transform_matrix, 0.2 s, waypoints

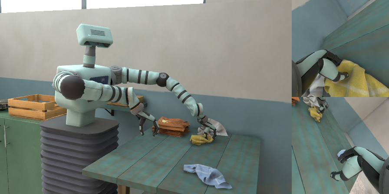R 462 -138 952, 0 0 -100, 92 40 0, 40, tips 13 13 104, 18 66 105, 4 66 105. L 667 348 813, -4 -3 -100, -83 -56 5, 19, tips 13 -22 104, 18 -54 105, 3 -53 105. Base. Camera 919 -1264 1324, -38 91 -16, 92 39 3
right matrix: -0.401 0.916 0.003 0.462 0.916 0.401 -0.002 -0.138 -0.003 0.002 -1.000 0.952; gripper: 0.040; thumb: 0.013 0.013 0.104; index: 0.018 0.066 0.105; middle: 0.004 0.066 0.105
left matrix: 0.557 -0.829 -0.040 0.667 -0.830 -0.556 -0.035 0.348 0.007 0.053 -0.999 0.813; gripper: 0.019; thumb: 0.013 -0.022 0.104; index: 0.018 -0.054 0.105; middle: 0.003 -0.053 0.105
base: 0.000 0.000 0.000

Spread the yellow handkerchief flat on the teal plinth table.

right matrix: -0.401 0.916 0.003 0.462 0.916 0.401 -0.002 -0.137 -0.003 0.002 -1.000 0.953; thumb: 0.012 0.013 0.104; index: 0.018 0.065 0.106; middle: 0.004 0.065 0.105
left matrix: 0.556 -0.830 -0.040 0.664 -0.831 -0.555 -0.034 0.346 0.006 0.052 -0.999 0.811; gripper: 0.006; thumb: 0.012 -0.028 0.104; index: 0.018 -0.047 0.105; middle: 0.003 -0.046 0.105
